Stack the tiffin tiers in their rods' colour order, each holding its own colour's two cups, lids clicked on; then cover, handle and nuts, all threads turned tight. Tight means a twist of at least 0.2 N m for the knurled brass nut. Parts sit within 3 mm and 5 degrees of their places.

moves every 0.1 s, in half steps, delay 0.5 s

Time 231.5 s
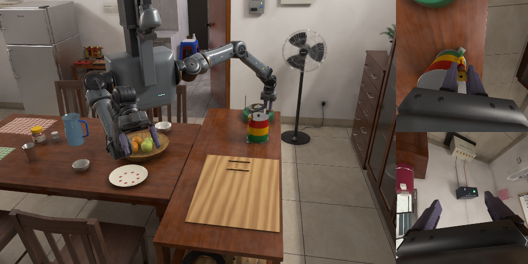C528 R451650496536562430589500546094e408691578 L606745782501600500586499448023e548631746

L499500494500552500507
L500500500500502500500
L499500504500452500500
L499500507500414500500
L498498509500394500500
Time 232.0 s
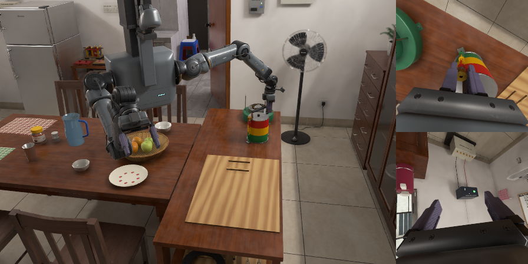C528 R451650496535562430589500546094e408691577 L607745780500600500496500400023e552631740

L495500509500386500500
L494500508500384500500
L492500507500386500500
L493500505500390500500
L492500504500404503470
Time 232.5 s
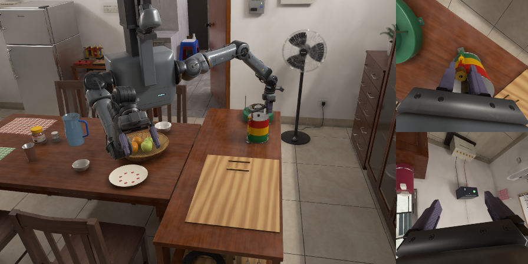C528 R451650496536562430589500546094e408691578 L607746781501600499527499404030e552631741

L496500502500450503500
L500500500500500500500
L504500498500548500500
L507500498500584500500
L508500496500606500500
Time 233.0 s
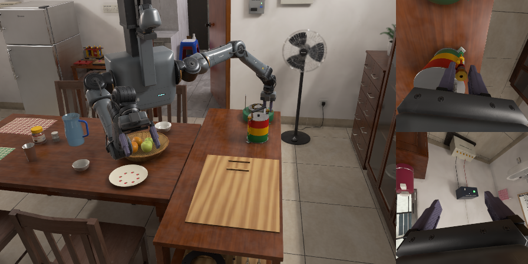C528 R451650496536562430589500546094e408691578 L605746783501600500597499477030e547631747

L508500493500614500500
L506500492500616500500
L505500491498616499500
L502500491498610499500
L500500490500594500510
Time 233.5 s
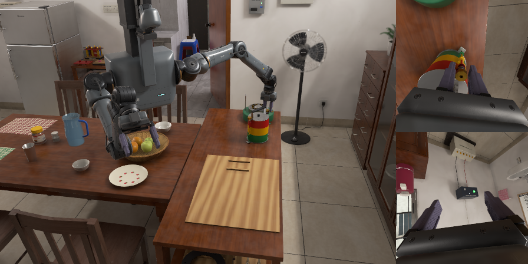C528 R451650496536562430589500546094e408691578 L606745782500600500585500448026e548631746

L499500494500552500506
L500500500500502500500
L500500503500452500500
L499500507500414500500
L498500509500394500500
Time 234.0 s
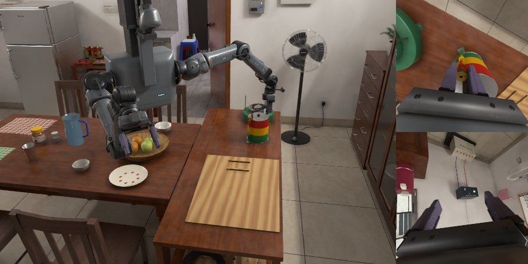C528 R451650496535562430589500546094e408691578 L607745780500600500496500400024e552631740

L497500508500386500500
L494500508500384500500
L494498508500384500500e476500527
L492500504500390500500
L492500504500404500500
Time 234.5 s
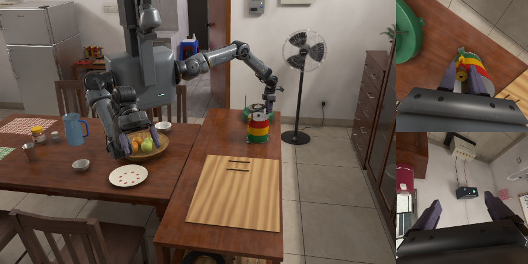C528 R451650496536562430589500546094e408691578 L607746781500600500526500404030e552631740

L493500502502442501500
hold
L501500498500498500500
hold
L500500500500502500469
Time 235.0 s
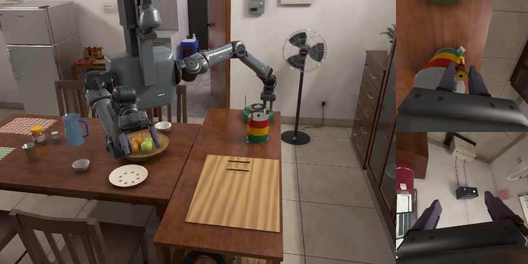C528 R451650496536562430589500546094e408691578 L605745782501600500597499476030e547631747

L502500501500508500500
L503500500500518500500
L504500498500550500500
L507500498500586500500
L508500496500606500500
L508500493500614500500
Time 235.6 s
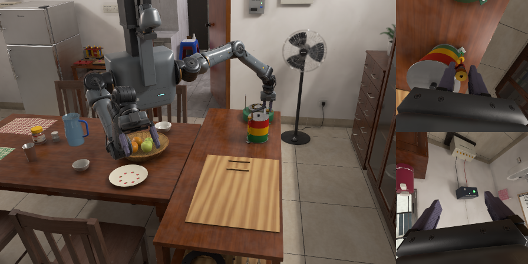C528 R451650496536562430589500546094e408691578 L605745783500600500600500493030e546632748

L506500492500616500500
L505500491500616500500
L502500491500610500500
L499500492500594500510
L499500494500550500506
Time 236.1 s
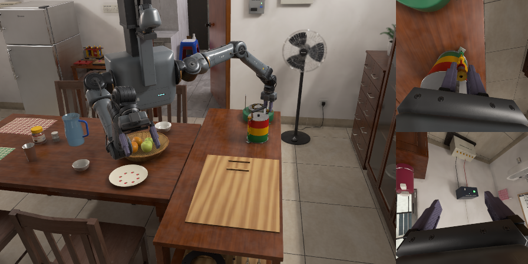C528 R451650496536562430589500546094e408691578 L606745782500600500579500439024e549631745

L500500500500502500500
L500500503500452500500
L499500507500414500500
L498500509500394500500
L497500510500386500500
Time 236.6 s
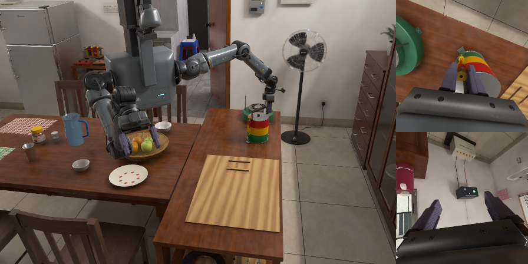C528 R451650496535562430589500546094e408691578 L607745780500600500488500401024e553631739

L495498509500384500500
L492498507500384500500
L492500504502390501500
L492500504502406501470
L496500502500450500500
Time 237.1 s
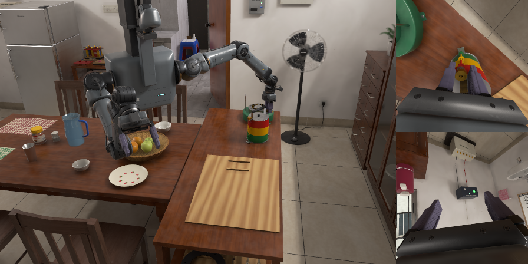C528 R451650496536562430589500546094e408691578 L607746781500600499537499407030e551631742

L500500500500498500500
L504500498500548500500
L507500498500586500500
L507500495500606500500
L508500493500614500500
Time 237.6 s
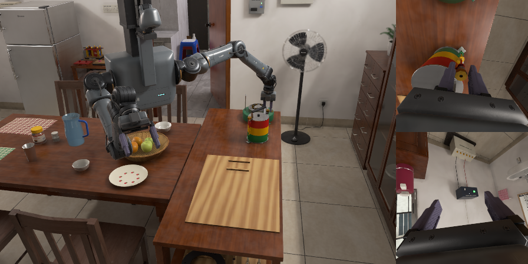C528 R451650496536562430589500546094e408691578 L605745783500600500599500484030e547631747

L506500492500616500500
L505500491500616500500
L502500491500610500500
L500500490500596500510
L499500494500552500506
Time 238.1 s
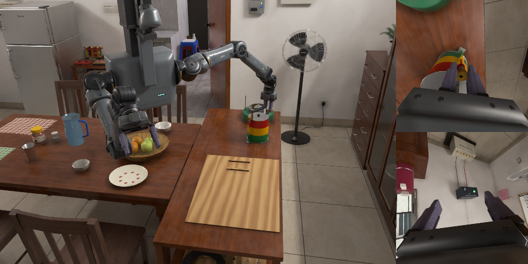C528 R451650496536562430589500546094e408691578 L606745782501600500580499439024e549631745

L500500500500500500500
L500500503500450500500e489498517
L499500507500416500500
L497500510500396500500
L495500509500386500500
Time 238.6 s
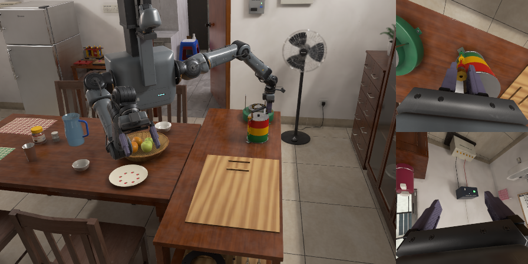C528 R451650496535562430589500546094e408691578 L607745780500600500488500401024e553631739

L494500508500382500500
L492500507502384501500
L493500505500390500500
L495500503500406500470
L496500502499448502500
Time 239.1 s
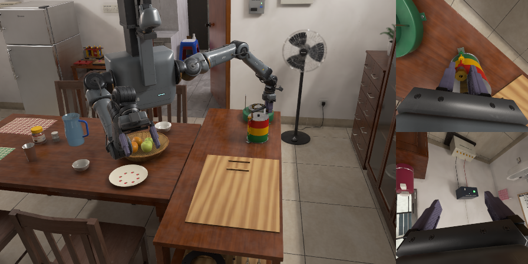C528 R451650496536562430589500546094e408691578 L607745781501600500536499407030e551631743

L500500500500498500500
L503500500500548500500
L505500497500586500500
L507500495500606500500
L508500493500614500500
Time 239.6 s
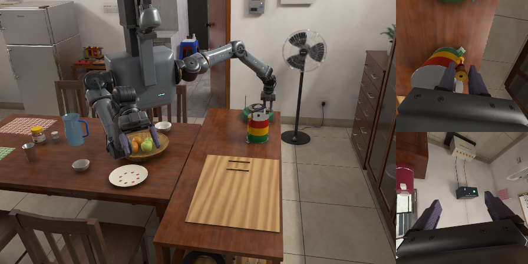C528 R451650496536562430589500546094e408691578 L605746783501600500599499484030e547632748

L506500492500618500500
L505500491500616500500
L502500491500610500500
L499500492500596500510
L499500494500552500506
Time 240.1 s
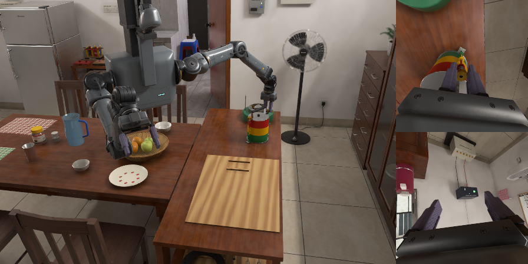C528 R451650496536562430589500546094e408691578 L606745782501600500580499440024e549631745

L498500499500500500500
L500500503500452500500
L501498508500414500500
L500498510500394500500
L495500509502386501500
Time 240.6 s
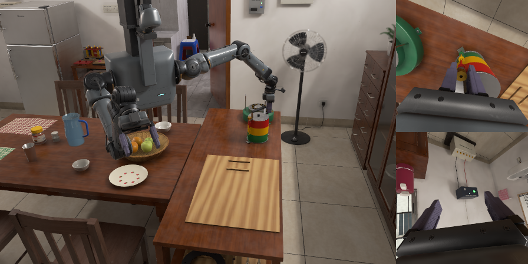C528 R451650496536562430589500546094e408691578 L607746780500600499488499401024e553631740

L494500508502384501500
L492500507500386500500
L493500505500390500500
L492500504500402500500
L494500501500442500500
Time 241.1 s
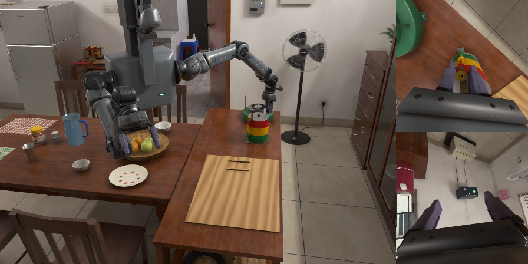C528 R451650496536562430589500546094e408691578 L607745781501600499537499407030e551631742

hold
hold
hold
L502500501500506500470
L502500501500518500500
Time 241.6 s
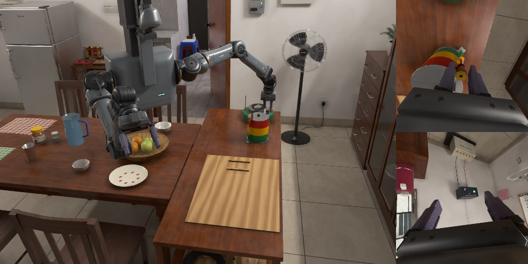C528 R451650496536562430589500546094e408691578 L605745783501600500599499485030e547631748

L504500498500552500500
L508500496500586500500
L508500493500604500500
L508500493500612500500
L505500491500616500500
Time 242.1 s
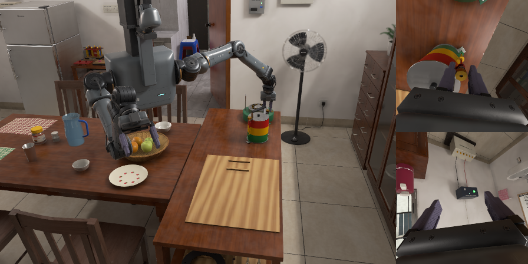C528 R451650496536562430589500546094e408691578 L605745783501600500600499491030e547632748

L503500490500616500500
L500500490500610500500
L500500490500596500510
L499500494500552500506
L498500499500502500500
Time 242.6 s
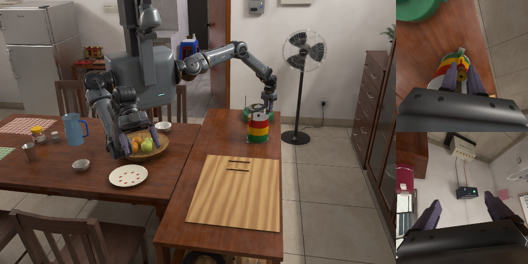C528 R451650496536562430589500546094e408691578 L607745782500600500565499424024e550631743

L500500503500452500500
L499500507500414500500e485500522
L497498510500392500500
L495500509500386500500
L495500509502384501500
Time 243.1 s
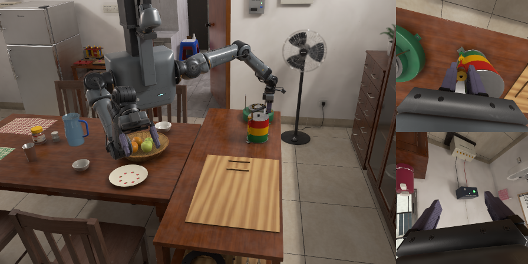C528 R451650496536562430589500546094e408691578 L607745780500600500482500402024e553631739

L492500507502384501500
L492500504500390500500
L492500504500406500469
L496500502500450500500
L502500501500498500500
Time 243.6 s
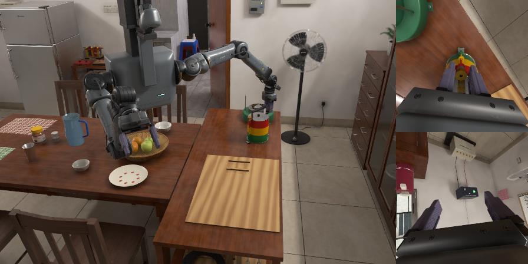C528 R451650496536562430589500546094e408691578 L607745782501600499556499417030e550631744

L506500499500548500500
L507500498500586500500
L508500496500606500500
L508500493500608500500
L505500494500582500500
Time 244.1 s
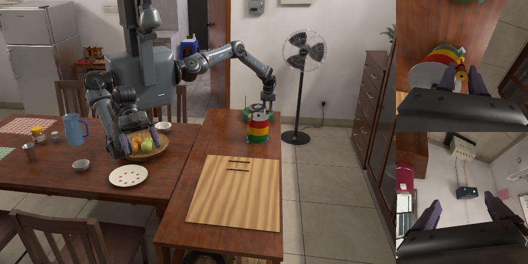C528 R451650496536562430589500546094e408691578 L605745783501600500599499490030e546632748

L504498495500554500500
L501498496500542500500
L501498496500538500500
L501498496500538500500
L501498496500542500500
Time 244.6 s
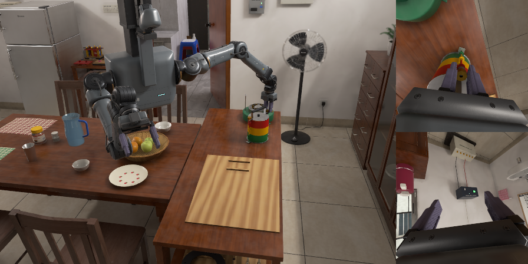C528 R451650496536562430589500546094e408691578 L607746782500600500565500424024e550631744

L502498494500564500500
L501498493500580500510
L499498494500550500506
L500498500500500500500
L500498503500450500500
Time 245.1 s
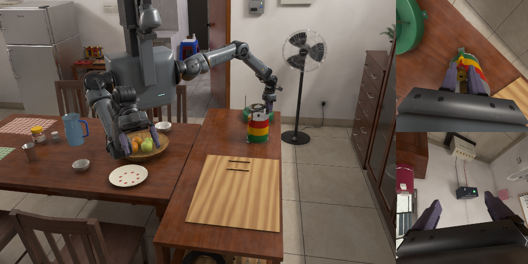C528 R451650496536562430589500546094e408691578 L607746781500600500527500404024e552631741

L499500507500414500500
L497500510500396500500
L495500509500386500500
L495500509500382500500
L494500508500384500500
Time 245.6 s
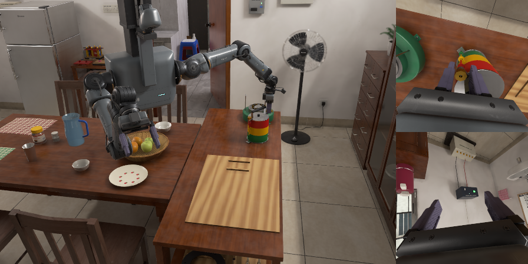C528 R451650496536562430589500546094e408691578 L607745780500600499485500401034e553631739

L492500504500390500500
L490500503500406503470
L496502502500450503500
L502500501500498500500
L504500498500548500500
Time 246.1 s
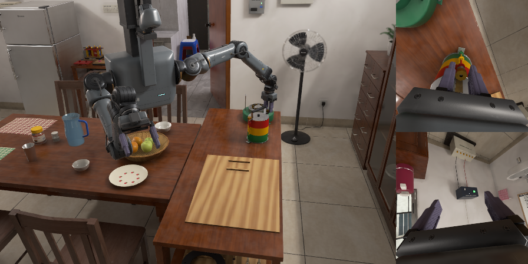C528 R451650496536562430589500546094e408691578 L606745782501600500573499432030e549631744

L507500498500586500500
L508500493500606500500
L508500493500614500500
L505500491500616500500
L503500490500616500500
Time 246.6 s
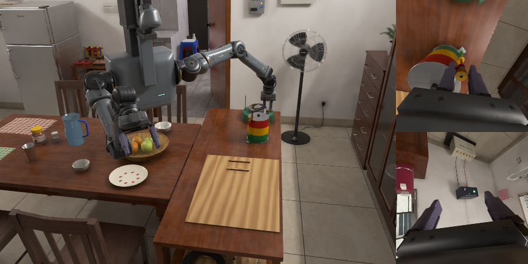C528 R451650496536562430589500546094e408691578 L605745783500600500599500487030e547632747

L500500490500610500500
L499500492500596500510
L499500494500552500506
L498500499500502500500e495498509
L499500504500452500500e489498517
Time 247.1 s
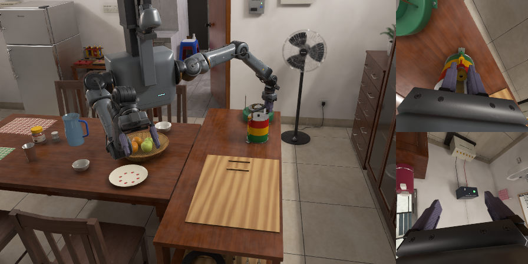C528 R451650496536562430589500546094e408691578 L607745781500600500546500411024e551631742

L499500507500414500500
L498500509500394500500
L497500508500386500500
L495498509500384500500
L494500508500384500500
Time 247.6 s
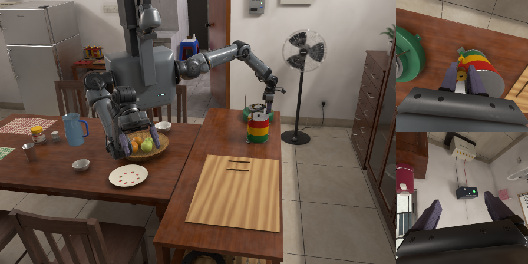C528 R451650496536562430589500546094e408691578 L607745780500600500485500401031e553630739

L493500505500390500500
L492500504500404500500
L494500501500442500500
L497500500
hold
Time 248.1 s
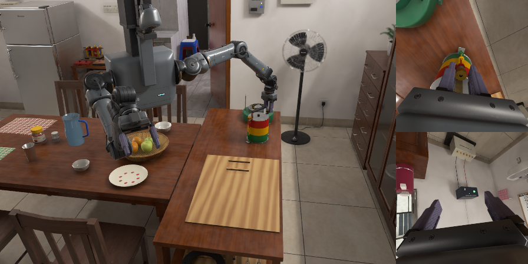C528 R451650496536562430589500546094e408691578 L606745782501600500573499432030e549631745

hold
L500500500500506500470
L503500500500518500500
L506500499500552500500
L507500498500586500500
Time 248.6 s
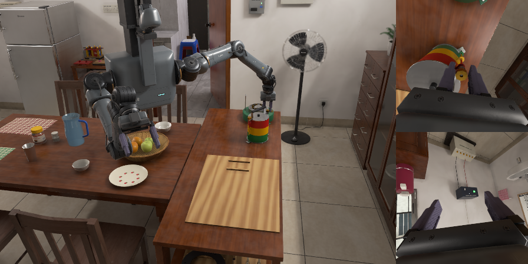C528 R451650496536562430589500546094e408691578 L605745783501600500600499493030e546632749

L508500496502606501500
L508500493502612501500
L506500492500616500500
L505500491500616500500
L502500491500610500500
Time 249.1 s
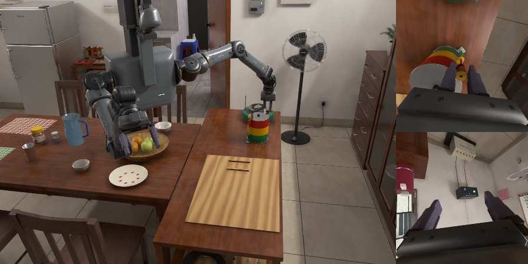C528 R451650496536562430589500546094e408691578 L605746783501600500597499474025e547631747

L501500493500596500510
L499500494500552500506
L500500500500500500500
L500498503500450500500
L499498507500414500500
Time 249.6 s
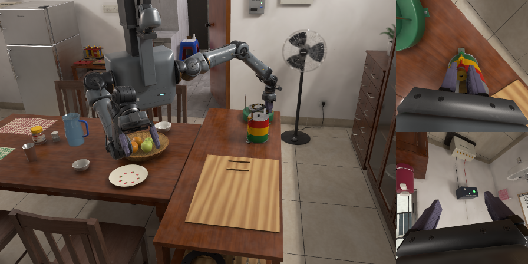C528 R451650496535562430589500546094e408691578 L607746781500600500525500403024e552631741

L497500510500396500500
L495500509500388500500
L494500508500384500500
L494500508500384500500
L493500505500390500500
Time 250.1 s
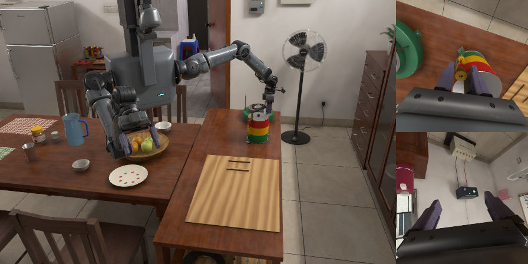C528 R451650496536562430589500546094e408691578 L607745780500600500499500400032e553630740

L492500504500404500470
L494500501500448500500
L500500500499498502500
L506500499500548500500
L508500496500586500500
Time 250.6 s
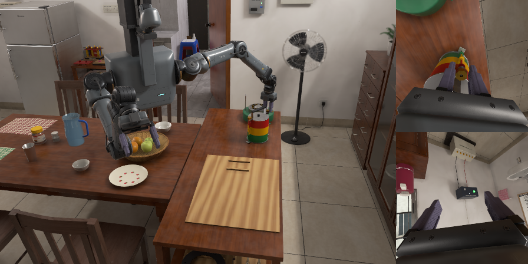C528 R451650496536562430589500546094e408691578 L606745782501600500586499449030e549631745

L509500495502606501500
L508500493500614500500
L506500492500618500500
L505500491500616500500
L503500490500610500500
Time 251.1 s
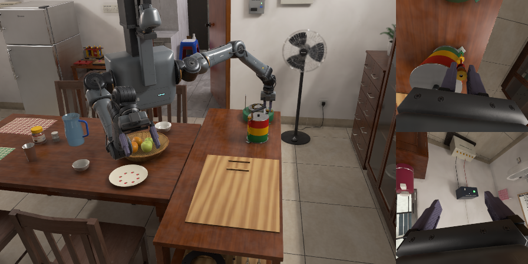C528 R451650496536562430589500546094e408691578 L605745783501600500597499475024e547631747

L502500491500596500510
L501500496500552500506
L501500498500500500500
L500500503500450500500
L499500507500414500500e485500522
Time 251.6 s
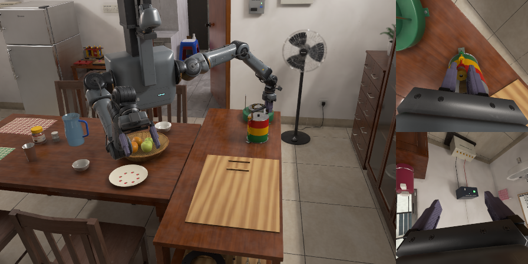C528 R451650496535562430589500546094e408691578 L607745781500600500525500403024e552631741

L497498510500394500500
L495500509500386500500
L495500509500384500500
L494500508500384500500
L492500504502390501500
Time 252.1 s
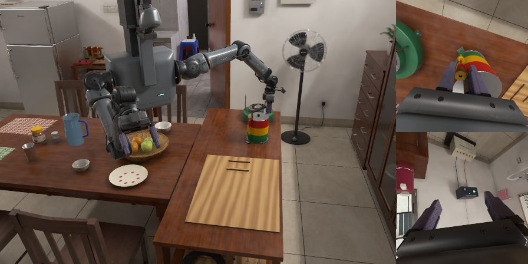C528 R451650496536562430589500546094e408691578 L607746780500600500498500400030e553631739

L490500503502406501469
L497500500500450500500
L500500500500498500500
L504500501500548500500
L507500498500586500500
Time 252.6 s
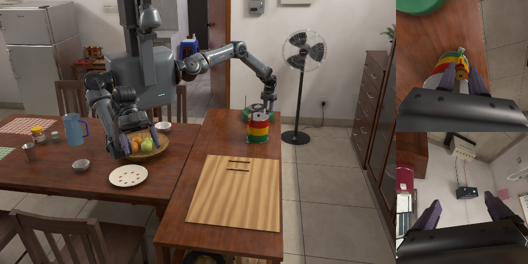C528 R451650496536562430589500546094e408691578 L606745782501600499586499449030e548631746

L508500496500606500500
L508500493500614500500
L506500492500616500500
L505500491500616500500
L503500490500610500500
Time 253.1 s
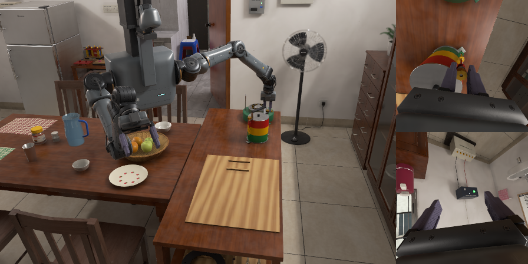C528 R451650496536562430589500546094e408691578 L605745783500600500597500475025e547631747

L502500491500596500510
L502500494500552500506
L501500498500500500500
L502500504500450500500
L499500507500414500500
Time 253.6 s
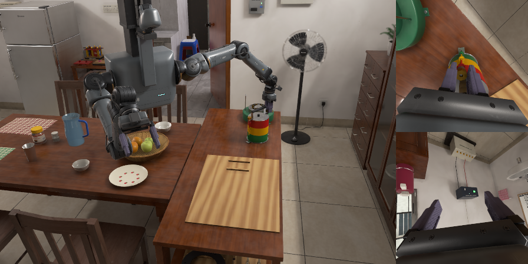C528 R451650496535562430589500546094e408691578 L607745781500600500525500403024e552631741

L497498510500394500500
L495500509500386500500
L495500509500384500500
L494500508502384501500
L492500504502390501500
